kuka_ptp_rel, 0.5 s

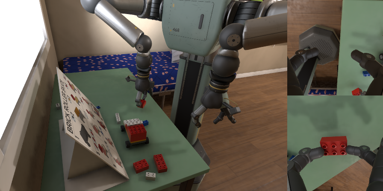R joints 98 19 -126 130 -59 -13 -3, 322 -99 47, -2 -1 -100, -95 -30 2, 37, tips 0 -29 129, 23 93 137, 0 26 131, -23 93 137. L joints 108 55 -120 133 -72 -2 -48, 381 253 132, 0 0 -100, 83 -55 0, 58, tips 0 39 136, 23 -100 131, 0 -37 137, -23 -102 129. Torso joints 680. Base. Camera 927 355 530, -70 -51 -50, -62 79 5

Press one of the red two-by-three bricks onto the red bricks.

R: PTP_REL {A1 10.86, A2 -0.73, A3 6.75, A4 -2.28, A5 -2.48, A6 15.52, A7 -12.32}
R: GRIP(22.0)
R: SET_thumb({thumb_x 0.0, thumb_y 3.6, thumb_z -1.5})
R: SET_index({index_x 0.0, index_y -5.3, index_z 3.4})
R: SET_middle({middle_x 0.0, middle_y -4.8, middle_z -2.2})
R: SET_ring({ring_x 0.0, ring_y -4.0, ring_z 2.8})
L: PTP_REL {A1 -0.30, A2 -0.10, A3 -0.12, A4 -0.35, A5 0.20, A6 -0.19, A7 -0.27}
L: GRIP(58.3)
SET_torso({t1 1.7})
